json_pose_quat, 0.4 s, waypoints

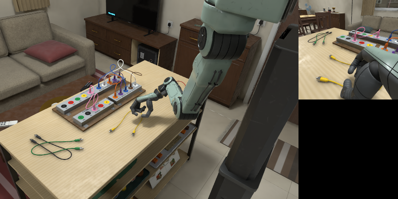R 479 -191 49, -15 54 -83, 95 30 3, 7, tips 22 37 128, 24 75 130, 8 52 90, -13 48 80. Base. Camera -118 680 931, 43 -69 -58, -81 -58 9
{"arm": {"position": [0.479, -0.191, 0.049], "rotation": [0.228, -0.561, -0.774, -0.182], "gripper": 0.007, "thumb": [0.022, 0.037, 0.128], "index": [0.024, 0.075, 0.130], "middle": [0.008, 0.052, 0.090], "ring": [-0.013, 0.048, 0.080]}, "base": [0.000, 0.000, 0.000]}

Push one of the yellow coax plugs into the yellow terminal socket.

{"arm": {"position": [0.467, -0.139, 0.029], "rotation": [0.227, -0.566, -0.771, -0.183], "index": [0.023, 0.075, 0.130], "middle": [0.007, 0.052, 0.089]}}
